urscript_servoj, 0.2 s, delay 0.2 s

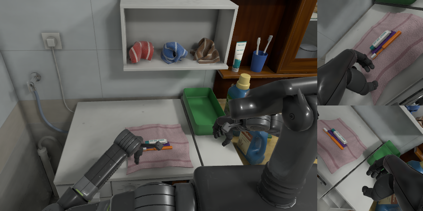R joints 69 32 -61 129 46 -97 59, 409 -50 155, 6 2 -100, 93 35 6, 30, tips 15 24 124, 21 69 125, 4 70 125, -12 70 122, -28 72 109. L joints 19 54 -19 128 39 -78 36, 424 271 48, 5 -1 -100, -99 11 -5, 30, tips 15 -24 125, 24 -69 125, 7 -69 125, -10 -41 66, -21 -40 59. Torso joints 293. Base. Camera -252 249 786, 81 -7 -58, -6 -100 3
servoj([1.2085, 0.5581, -1.0600, 2.2565, 0.8054, -1.6914, 1.0382]) # right
rq_move(174) # right
set_thumb([0.015, 0.024, 0.124]) # right
set_index([0.021, 0.069, 0.125]) # right
set_middle([0.004, 0.070, 0.125]) # right
set_ring([-0.012, 0.070, 0.122]) # right
set_little([-0.028, 0.072, 0.109]) # right
servoj([0.3252, 0.9506, -0.3331, 2.2390, 0.6787, -1.3656, 0.6307]) # left
rq_move(174) # left
set_thumb([0.015, -0.024, 0.125]) # left
set_index([0.024, -0.069, 0.125]) # left
set_middle([0.007, -0.069, 0.125]) # left
set_ring([-0.010, -0.041, 0.066]) # left
set_little([-0.021, -0.040, 0.059]) # left
set_torso([0.293])
set_base([0.000, 0.000, 0.0000])

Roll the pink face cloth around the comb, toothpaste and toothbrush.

servoj([1.1915, 0.3663, -1.1916, 2.1107, 0.6695, -1.6984, 1.1255]) # right
rq_move(175) # right
set_middle([0.004, 0.069, 0.126]) # right
set_little([-0.027, 0.071, 0.109]) # right
servoj([0.3248, 0.9443, -0.3485, 2.2329, 0.6709, -1.3763, 0.6288]) # left
set_middle([0.007, -0.070, 0.125]) # left
set_base([0.000, 0.000, 0.0001])
